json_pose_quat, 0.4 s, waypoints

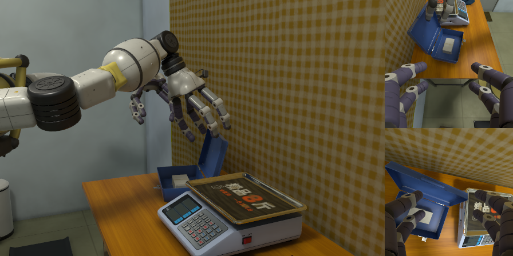R 862 205 242, 47 4 -88, 61 -73 29, 135, tips 30 -80 235, 29 80 234, -29 80 234, -29 -81 234. L 608 469 242, 35 -57 -74, -85 -53 0, 115, tips 29 70 235, 29 -70 235, -29 -71 235, -29 70 235. Camera 1043 -1175 559, -16 96 -22, 99 17 0
{"right": {"position": [0.862, 0.205, 0.242], "rotation": [0.071, 0.902, 0.357, 0.230], "gripper": 0.135, "thumb": [0.030, -0.080, 0.235], "index": [0.029, 0.080, 0.234], "middle": [-0.029, 0.080, 0.234], "ring": [-0.029, -0.081, 0.234]}, "left": {"position": [0.608, 0.469, 0.242], "rotation": [0.174, 0.816, -0.453, 0.313], "gripper": 0.115, "thumb": [0.029, 0.070, 0.235], "index": [0.029, -0.070, 0.235], "middle": [-0.029, -0.071, 0.235], "ring": [-0.029, 0.070, 0.235]}}

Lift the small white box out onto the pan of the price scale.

{"right": {"position": [0.803, 0.210, 0.212], "rotation": [0.036, 0.938, 0.282, 0.196], "gripper": 0.146, "thumb": [0.030, -0.085, 0.235], "index": [0.029, 0.085, 0.234], "middle": [-0.029, 0.085, 0.234], "ring": [-0.029, -0.086, 0.234]}, "left": {"middle": [-0.029, -0.071, 0.234]}}
